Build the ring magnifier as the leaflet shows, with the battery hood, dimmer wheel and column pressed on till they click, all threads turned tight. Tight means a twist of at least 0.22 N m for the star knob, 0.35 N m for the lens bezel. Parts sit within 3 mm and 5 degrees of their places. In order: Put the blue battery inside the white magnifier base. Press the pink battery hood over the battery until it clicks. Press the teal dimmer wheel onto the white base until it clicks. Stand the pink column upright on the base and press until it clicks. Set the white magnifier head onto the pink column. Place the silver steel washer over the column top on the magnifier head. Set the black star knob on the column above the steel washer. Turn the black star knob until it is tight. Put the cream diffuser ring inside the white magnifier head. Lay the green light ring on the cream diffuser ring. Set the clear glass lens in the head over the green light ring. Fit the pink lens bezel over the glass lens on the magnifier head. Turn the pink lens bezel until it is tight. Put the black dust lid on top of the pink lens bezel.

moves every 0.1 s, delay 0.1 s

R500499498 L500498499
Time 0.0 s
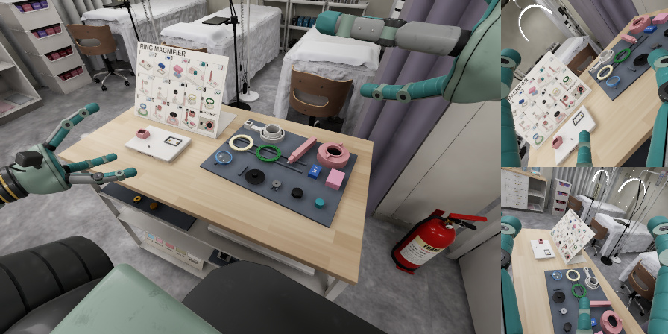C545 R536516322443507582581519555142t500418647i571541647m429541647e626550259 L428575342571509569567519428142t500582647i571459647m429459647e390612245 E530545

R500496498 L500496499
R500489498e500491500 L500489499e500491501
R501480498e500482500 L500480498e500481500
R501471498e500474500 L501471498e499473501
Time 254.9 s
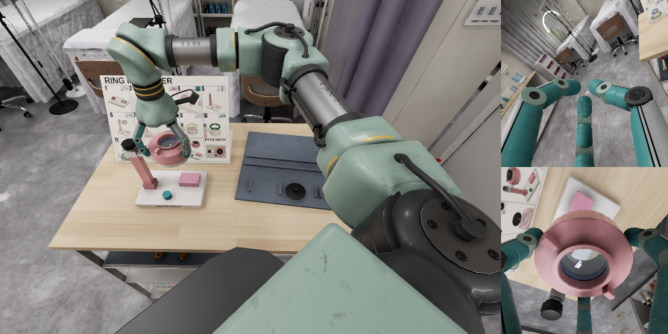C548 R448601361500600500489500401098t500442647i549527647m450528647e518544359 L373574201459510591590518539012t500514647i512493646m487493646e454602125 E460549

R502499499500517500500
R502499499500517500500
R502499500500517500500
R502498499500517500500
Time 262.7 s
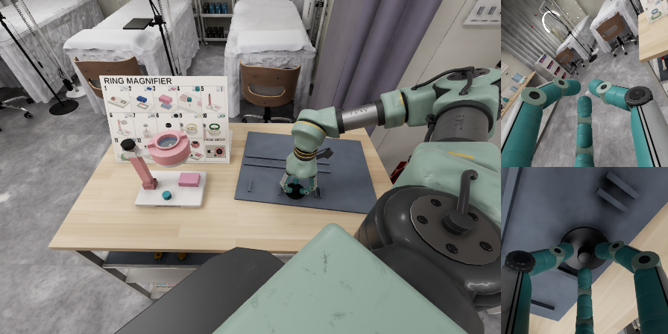C548 R538645358500600500489500401029t500477647i519511646m481511646e598555340 L372574201459510591590518539012t500514647i512493646m487493646e453602125 E460549

hold
Rt500504500i497498500m503498500
Rt500512500i490494500m509494500
Rm509494500
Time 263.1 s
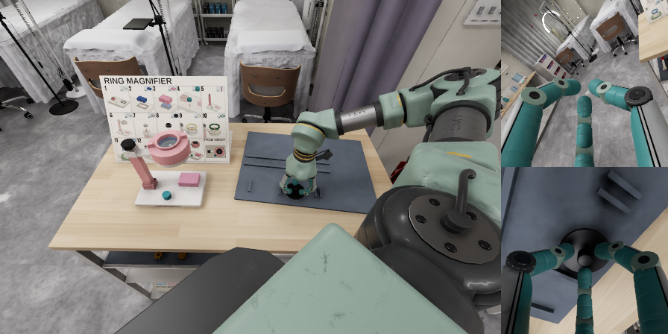C548 R538646358500600500489500401022t500482647i517509647m484510646e598555341 L372574201459510591590518539012t500514647i512493646m487493646e453602125 E460549

Rt500504498i495497498m504497498
Rt500505496i492496495m507496495
Rm508496495
Rm507497497
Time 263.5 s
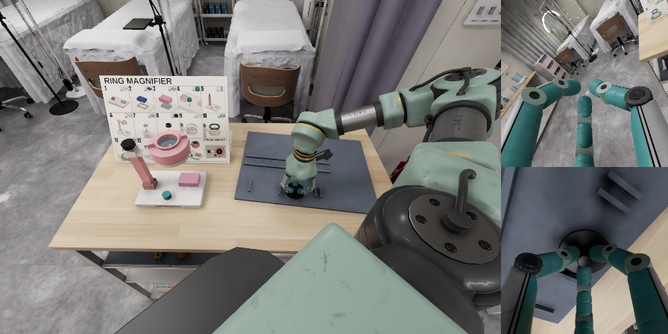C548 R538646358500600500489500401013t500486646i513508646m487507645e598555341 L372574201459510591590518539012t500514647i512493646m487493646e453602125 E460549

Ri494496497
hold
hold
R500494499
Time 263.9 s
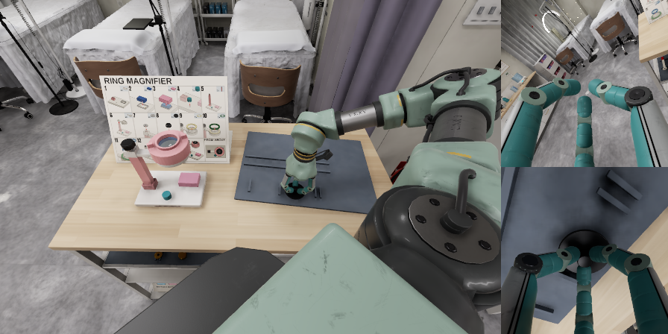C548 R538646358500600500489500401014t500486646i513507646m487507646e598555341 L372574201459510591590518539012t500514647i512493646m487493646e453602125 E460549

R500489499
R500482499
R500474499501500501500
R494459499504499504500
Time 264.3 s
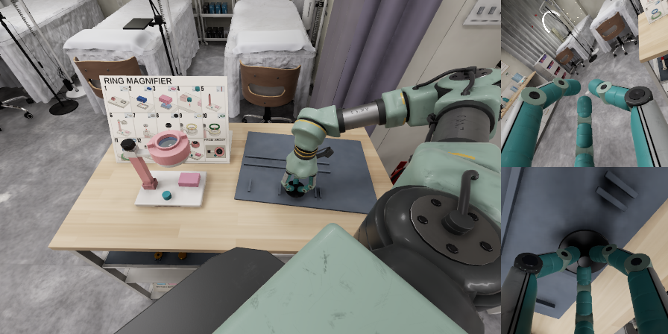C548 R537641358500600500489500401014t500486646i513507646m487507646e599554339 L372574201459510591590518539012t500514647i512493646m487493646e453602125 E460549

R487445499508499510500
R478439499514499517500
R472442498517499524500
R466448498518499529500e527506469 Le500500500
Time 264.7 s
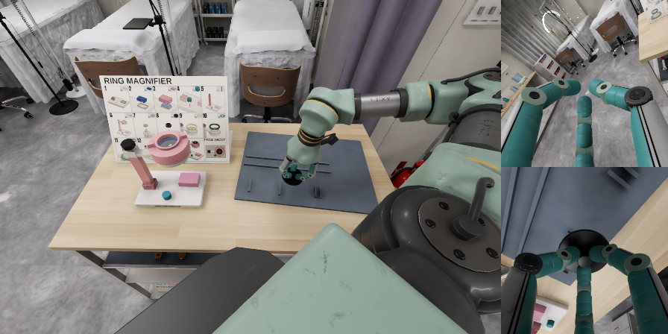C548 R529621358479597516489514402013t500486646i513507646m487507646e607552332 L372574201459510591590518539012t500514647i512493646m487493646e453602125 E460549

R460452499516498531500
R451453500511497528500
R443454501505496524500
R436456503499495517500i494495496
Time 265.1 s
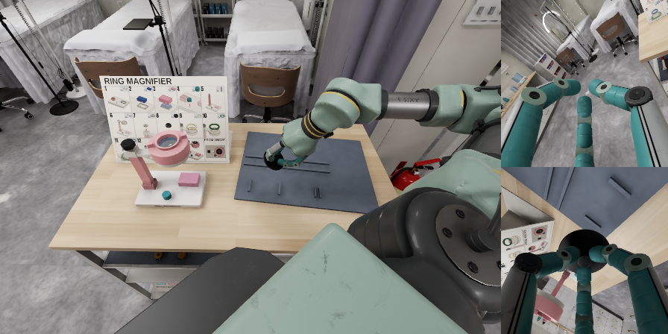C548 R512605359450583526486521403013t500486646i513507646m487507646e610553328 L372574201459509591590519539012t500514647i512493646m487493646e453603126 E460549

R431459503494495512500
R428462503492494507500
R427465503491494504500
R427469503490495495500e423461548
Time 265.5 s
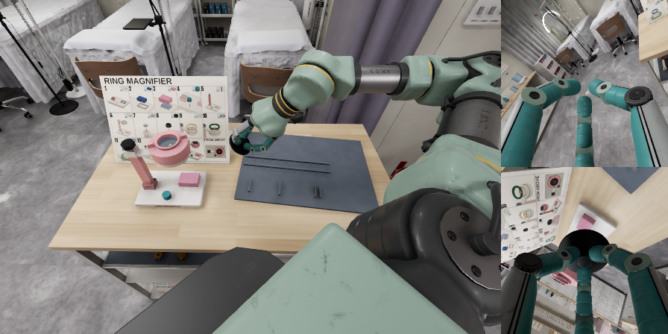C548 R491594360443580516490513401013t500486646i513507646m487507646e594546343 L372574201459510591590518539012t500514647i512493646m487493646e453602125 E460549

R429473503490496485500
R433478502491497475500
R437482501492498469500
R441486500494499467500
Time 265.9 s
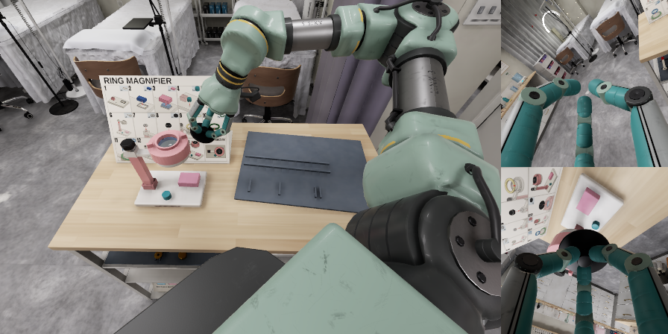C548 R468587361462593504496503400013t500486646i513507646m487507646e561529357 L372574201459510591590518539012t500514647i512493646m487493646e454602125 E460549

R444489499496499468500
R449494498498499474500
R455501498500499480500
R469510499500499488500
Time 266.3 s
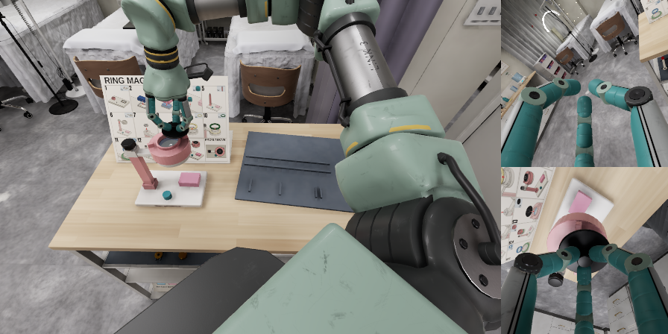C548 R451585361495600500498500400013t500486646i513507646m487507646e525519355 L373574201459510591590518539012t500514647i512493646m487493646e455602125 E460549

R484516500
R495514501
R501508501501500500500
hold
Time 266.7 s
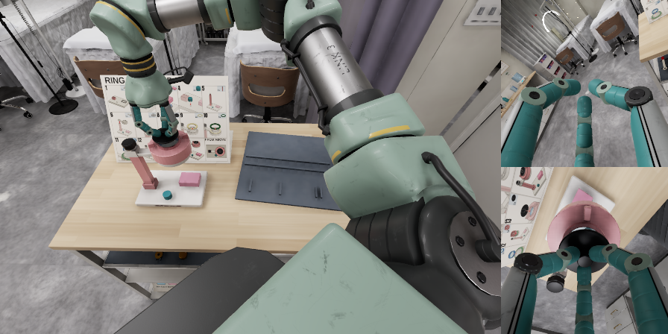C548 R447590361500600500498500400013t500486646i513507646m487507646e517521353 L373574201459510591590518539012t500514647i512493646m487493646e454602125 E460549

hold
hold
hold
hold
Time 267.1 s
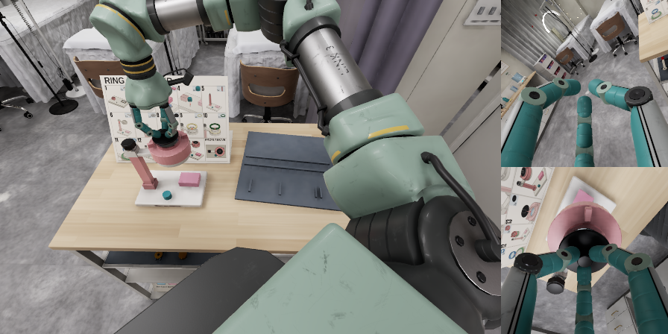C548 R447590361500600500498500400013t500486646i513507646m487507646e517521353 L373574201459510591590518539012t500514647i512493646m487493646e454602125 E460549

Rt500504498i494495497m508497496
R503499500
hold
hold
hold
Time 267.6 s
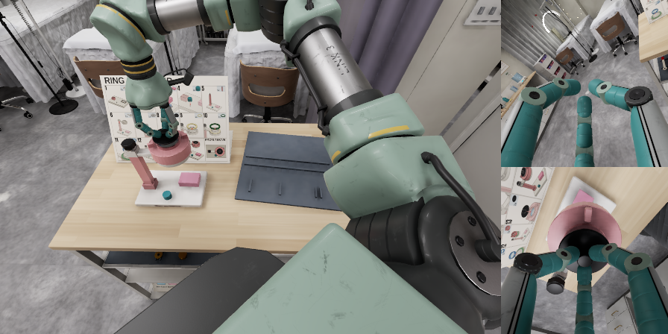C548 R447590361500600500498500400014t500485646i514506646m488507645e517521353 L373574201459510591590518539012t500514647i512493646m487493646e454602125 E460549

hold
R502500501499500500500i493496497m506497497
R503501501499500501500
R503502501
R503502500
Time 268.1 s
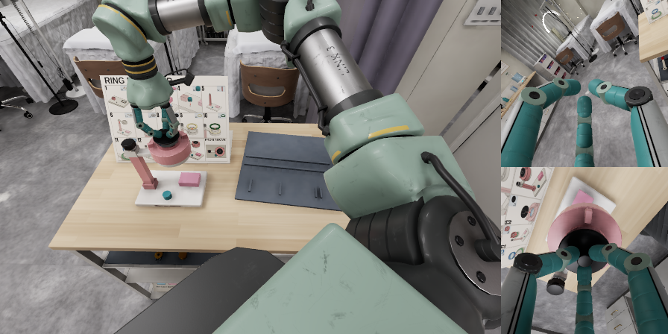C548 R447590362499600500498500400014t500485646i514506646m488507645e517521354 L373574201459510591590518539012t500514647i512493646m487493646e454602125 E460549

R502503500
R502504500
R501505500
R501505500
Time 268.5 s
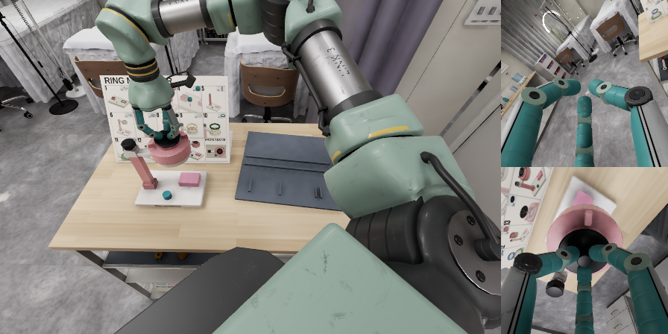C548 R447592362499600499498499400014t500485646i514507646m488507645e518522354 L373574201459510591590518539012t500514647i512493646m487493646e454602125 E460549

R501504500
R502502500
hold
hold
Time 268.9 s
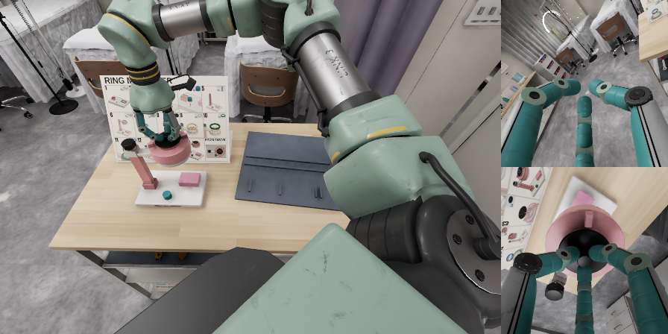C548 R448593362499600500498500400015t500485646i514507646m487507646e517523354 L373574201459510591590518539012t500514647i512493646m487493646e454602125 E460549

Rt500503499i495497497m505497498
R502498500t500501499i498499499m502499499
Rt500499500i501500500m499500500
Rt500498500i502501500m498501500
Rt500497500i503502500m497502500
Rt500496500i503502500m497502500
Rt500497500i503502500
Rt500498500m498502500
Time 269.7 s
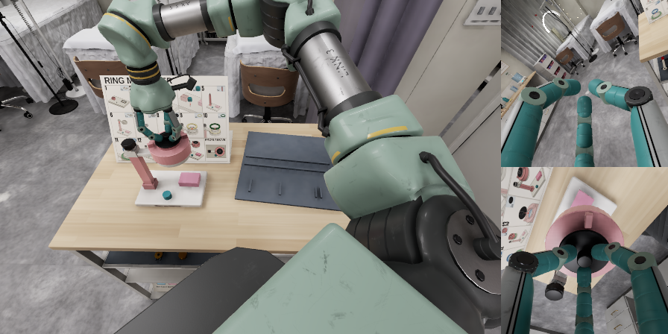C548 R448593362499600500498500400023t500480646i517509646m483509646e518523354 L373574201459510591590518539012t500514647i512493646m487493646e454602125 E460549

R501496499t500498500i502502500
R501493499m498501501
R502485498502500502500t500499501
R505476496505500505500
R510472492509500509500t500491500i508505500m492505500
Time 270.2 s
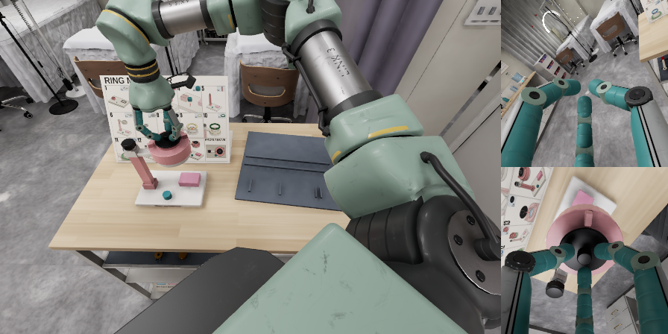C548 R448589361497600502498501400028t500478647i519511646m481511647e519521354 L373574201459510591590518539012t500514647i512493646m487493646e454602125 E460549

R515474487514500514500t500482500i515509501m485509500
R521480482518500518500t500480500i517510501m483510500
R524486478520500521500t500487500i512507500
R528490473520500521500
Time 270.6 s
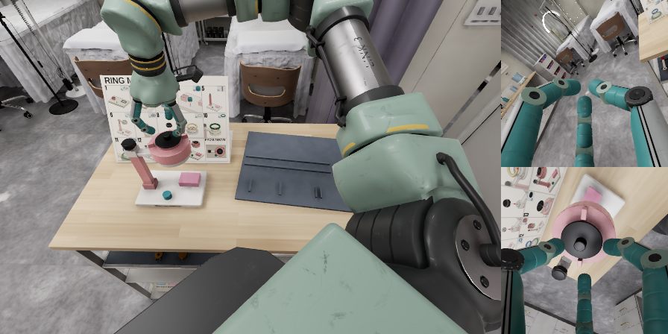C548 R452582358482597518497517402061t500460647i533519647m467519647e534516355 L373574201459510591590518539012t500514647i512493646m487493646e454602125 E460549

R531493468519500520500e543496499
R534496465516500518500e537497498
R536498463513499514500
R532500468509499510500
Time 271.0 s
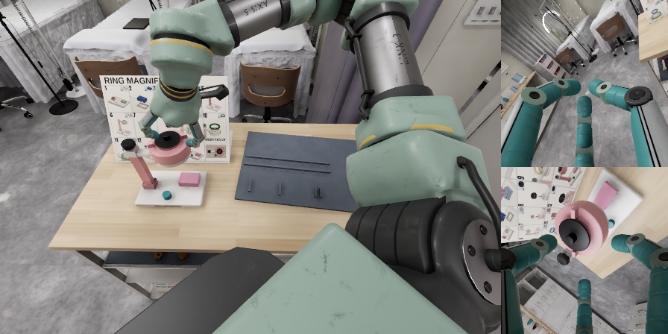C548 R463580347460583539490538408069t500457647i537521646m463521647e548516354 L373574201459510591590518539012t500514647i512493646m487493646e454603125 E460549

R522500479
R511500490
hold
R501499499
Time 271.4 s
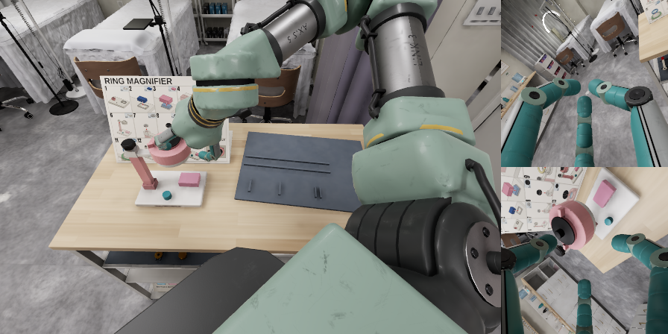C548 R468580342456579542489542410070t500457647i537521646m463521647e550516354 L373574201459510591590518539012t500514647i512493646m487493646e454603126 E460549

hold
hold
hold
hold
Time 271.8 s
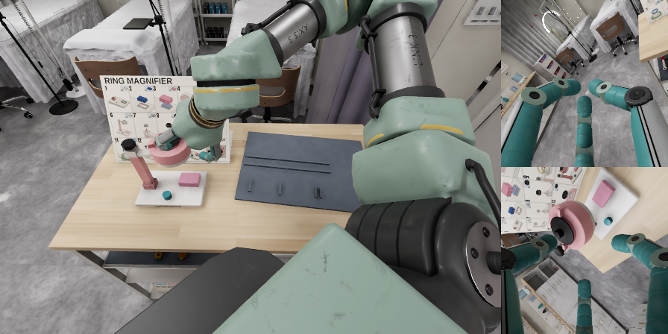C548 R468580341456579542489542410070t500457647i537521646m463521647e550516354 L373574201459510591590518539012t500514647i512493646m487493646e454603125 E460549

hold
hold
hold
hold
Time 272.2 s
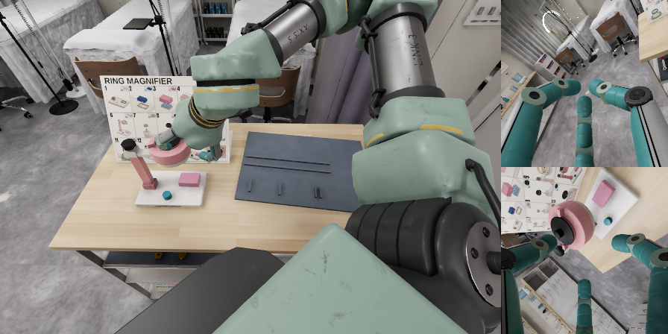C548 R468580341456579542489542410070t500457647i537521646m463521647e550516354 L373574201459510591590518539012t500514647i512493646m487493646e454603125 E460549

hold
hold
hold
hold
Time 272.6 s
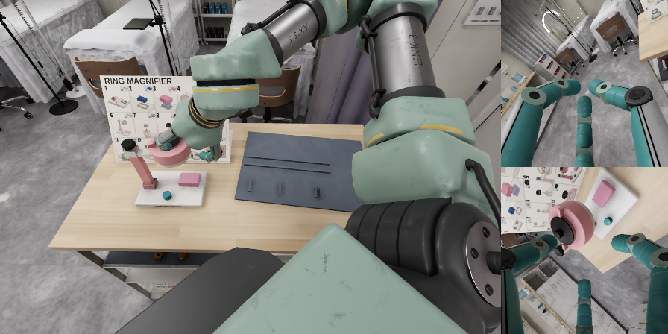C548 R468580341456579542489542410070t500457647i537521646m463521647e550516354 L373574201459510591590518539012t500514647i512493646m487493646e454603125 E460549

done
